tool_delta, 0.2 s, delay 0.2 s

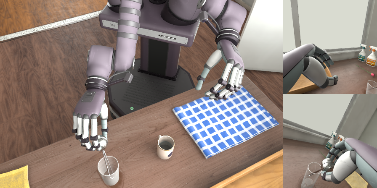R -117 644 340, 9 82 -57, -27 -53 -81, 38, tips 15 13 140, 21 65 141, 4 66 141, -12 59 136, -27 62 121. L 173 524 436, -53 64 -55, -37 41 83, 35, tips 15 -17 140, 21 -66 141, 4 -67 141, -12 -68 136, -27 -71 121. Camera 807, 0 78 63, 100 0 0

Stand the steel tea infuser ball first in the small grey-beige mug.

R498526426501513506485t500510499i500494499m500496499r500500500l500500500 L516495524494501518489t500495499i500504498m500503500r500502500l500502500
